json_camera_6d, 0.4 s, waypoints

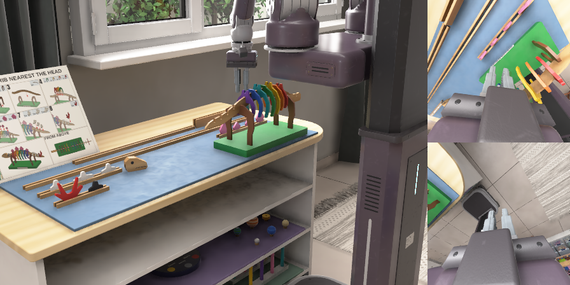R 564 -314 1783, 2 95 31, 95 -11 29, 16. L 93 -178 1727, 2 95 30, 98 4 -19, 16. Base. Camera 1280, -2 -95 -31
{"right": {"position": [0.564, -0.314, 1.783], "rotation": [-0.311, -0.292, 0.905, 0.950, -0.113, 0.290], "gripper": 0.016}, "left": {"position": [0.093, -0.178, 1.727], "rotation": [0.196, -0.299, 0.934, 0.980, 0.042, -0.193], "gripper": 0.016}, "base": [0.000, 0.000, 0.000]}

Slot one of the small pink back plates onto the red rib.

{"right": {"position": [0.564, -0.313, 1.782], "rotation": [-0.316, -0.289, 0.903, 0.949, -0.109, 0.297], "gripper": 0.016}, "left": {"position": [0.079, -0.116, 1.784], "rotation": [0.643, -0.246, 0.725, 0.766, 0.189, -0.615], "gripper": 0.016}, "base": [0.000, 0.000, 0.000]}
